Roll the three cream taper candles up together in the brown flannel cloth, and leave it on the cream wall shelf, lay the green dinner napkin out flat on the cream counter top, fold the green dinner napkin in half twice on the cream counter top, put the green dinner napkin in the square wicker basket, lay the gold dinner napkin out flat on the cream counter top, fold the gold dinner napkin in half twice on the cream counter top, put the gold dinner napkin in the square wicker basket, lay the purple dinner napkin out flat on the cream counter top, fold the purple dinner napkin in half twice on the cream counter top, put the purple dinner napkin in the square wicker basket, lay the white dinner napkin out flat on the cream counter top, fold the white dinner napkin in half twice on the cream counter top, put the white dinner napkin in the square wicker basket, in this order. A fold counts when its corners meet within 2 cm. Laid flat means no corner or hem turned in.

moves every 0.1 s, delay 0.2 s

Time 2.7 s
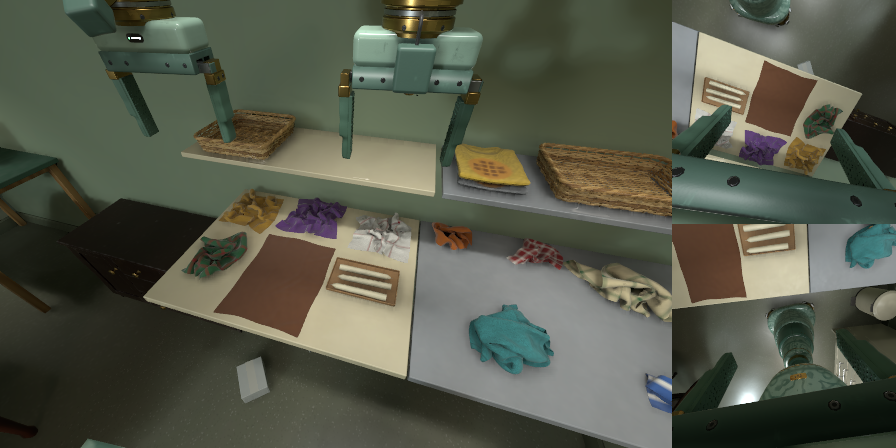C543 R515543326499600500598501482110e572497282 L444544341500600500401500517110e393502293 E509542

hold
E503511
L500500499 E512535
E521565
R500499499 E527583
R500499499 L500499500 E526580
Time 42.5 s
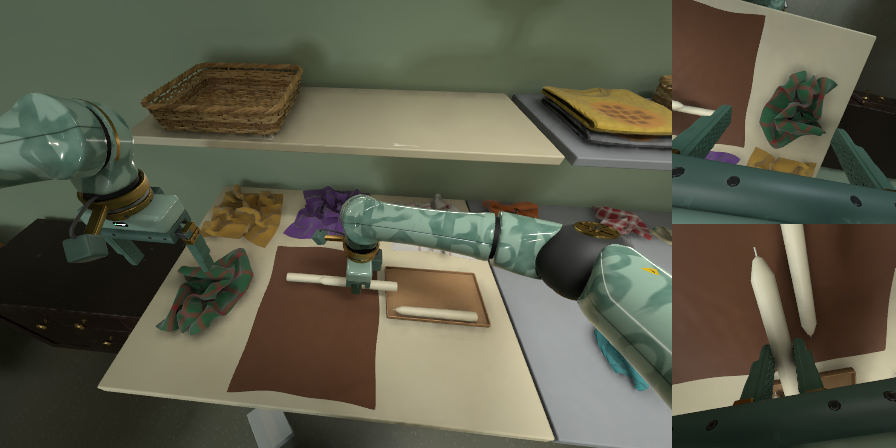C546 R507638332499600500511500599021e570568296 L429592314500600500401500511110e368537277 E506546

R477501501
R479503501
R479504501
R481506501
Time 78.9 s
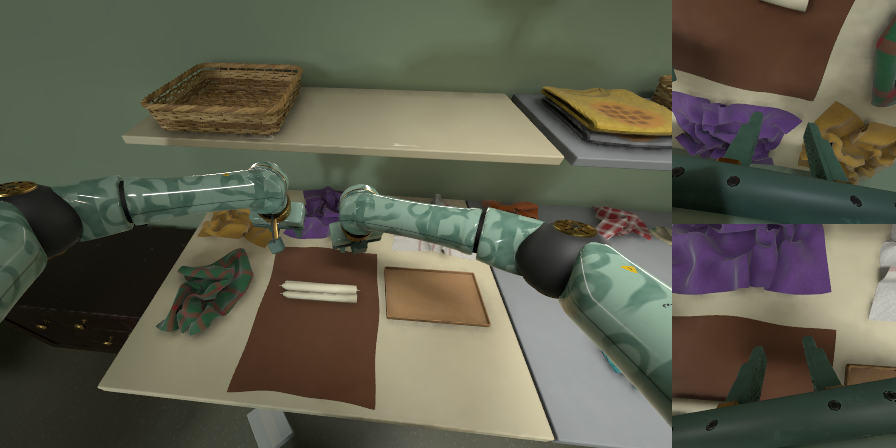C546 R509636360499593536599495514041e564568297 L466629364503594535401500510046e404559307 E506546

R505500505503511502500 L505511508504500500495
R504500504503510502500 L503511506503500500500
R502501503502509502500 L502511504503500499500
R501503501501505501500 L501511502
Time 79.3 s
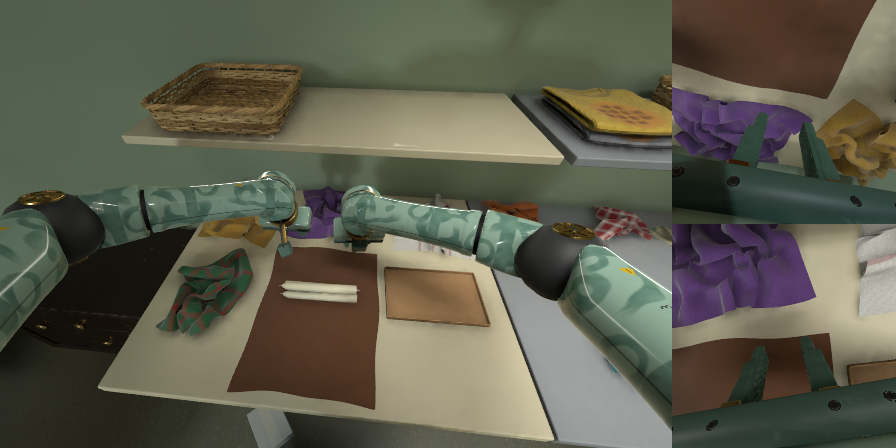C546 R511636363503591541600499496037e564569297 L469634368504592540401499511036e409563308 E506546

R500505499 L500512500
R499509499e497502500 L500513499
R499512499e496503499 L500513499e504504501
R500514499 L500512499
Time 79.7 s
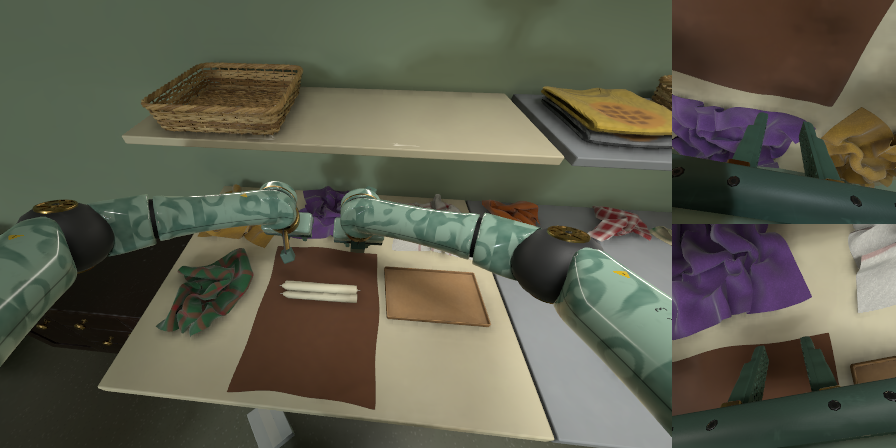C546 R512638364504591542599500489037e563570297 L469639369505591542401500511036e410567308 E506546

R500514499 L500510500
R500512500 L500510499
R500510500 L500507500
R500507499 L500506500
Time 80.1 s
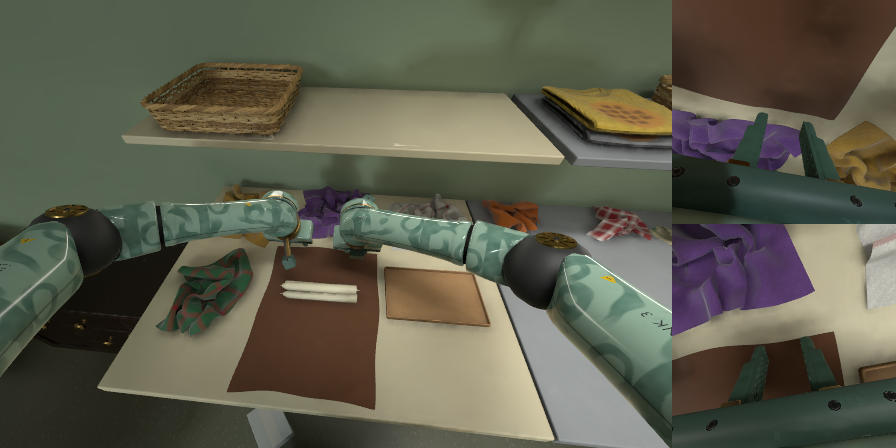C546 R512644364504591542599500490037e561572296 L469645369505591542401500511036e411569307 E506546

R500505499 L500504499
R500504500 L500503499
R500503500 L500503500
R500502499 L500502500
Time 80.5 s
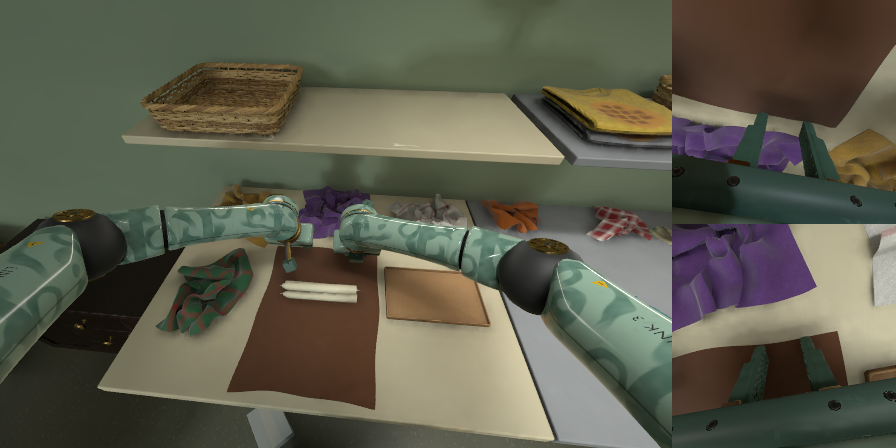C546 R512648364504591542599500490037e560574295 L469647369505591542401500511036e412570307 E506546

R500502499500500500497
L500500500
L500500500
hold
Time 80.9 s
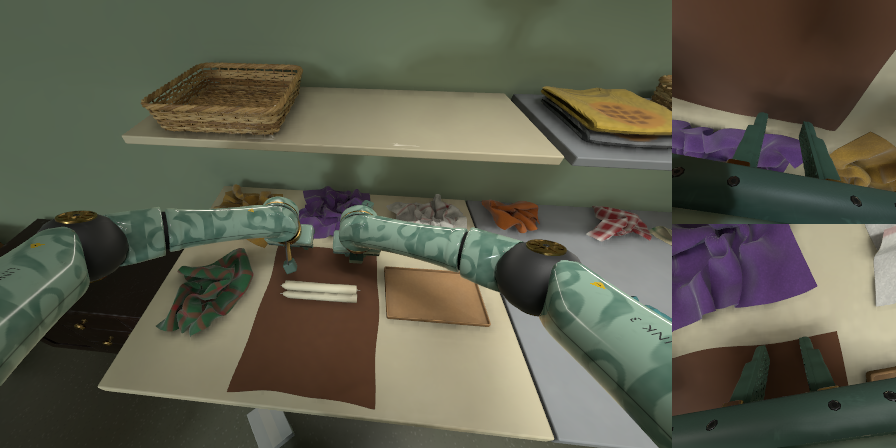C546 R512648364505591542599500490034e560574295 L469648369505591542401500511036e413571307 E506546

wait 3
L500501500
R501503499
L500502499
L500502500
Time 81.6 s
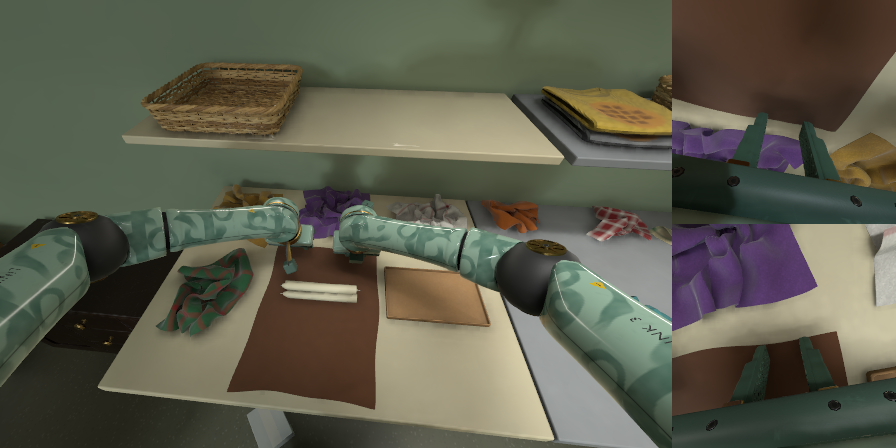C546 R512648364505591542599500490034e560574295 L469649369505591542401500511036e413571307 E506546

hold
L500500500
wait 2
L500501500
R501503499500500500495 L500502500500500500492
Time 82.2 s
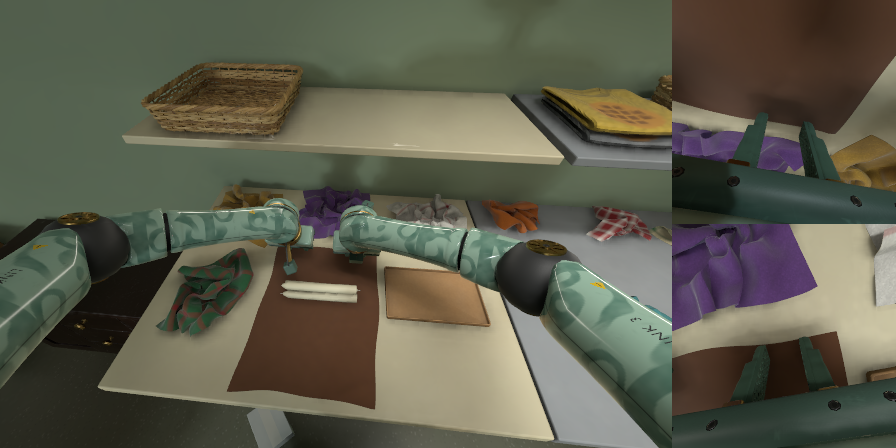C546 R512648364504590542599500490034e560574295 L469649369505591542401500511036e413571307 E506546

R500503499
L501502499
hold
R500503500499500500495 L501502500499500500496
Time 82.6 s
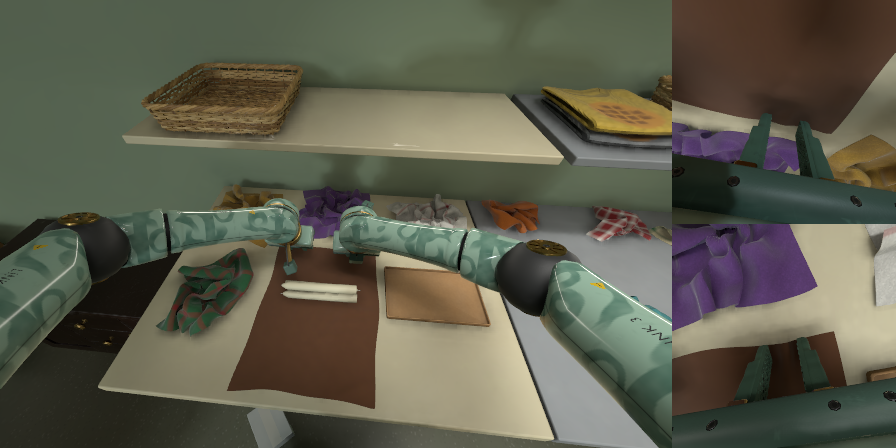C546 R512648364505590543599500490029e560574295 L469649369505590542401500511028e413571307 E506546

R499503500 L501502500
R499503500499500500494 L502502500500500500494
R498503500 L503502499
R498503499500500500495 L503502499500500500495
